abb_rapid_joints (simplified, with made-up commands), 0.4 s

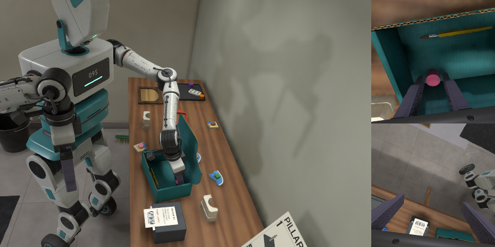R joints 150 65 -124 101 116 -107 -18, 383 -377 357, 0 0 -100, -77 64 0, 128. L joints 86 -1 -108 61 80 -78 113, 560 27 34, 19 20 -96, -74 68 0, 42. Torso joints 376. Base. Camera 850 -768 955, -29 76 -59, 89 44 13
T_ROB_R: MoveAbsJ [149.6,65.1,-124.0,101.0,116.3,-106.7,-17.6], v10, fine, tool0;
T_ROB_R: g_MoveTo 128.0;
T_ROB_L: MoveAbsJ [85.9,-0.8,-108.1,61.0,79.8,-77.9,113.1], v10, fine, tool0;
T_ROB_L: g_MoveTo 42.4;
Set_torso [376.2];
Set_base [0.0,0.0,0.0];

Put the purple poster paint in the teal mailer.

T_ROB_R: MoveAbsJ [149.6,65.1,-123.9,101.1,116.3,-106.7,-17.6], v10, fine, tool0;
T_ROB_L: MoveAbsJ [92.0,2.6,-103.8,68.0,82.2,-84.3,114.6], v200, fine, tool0;
T_ROB_L: g_MoveTo 47.4;
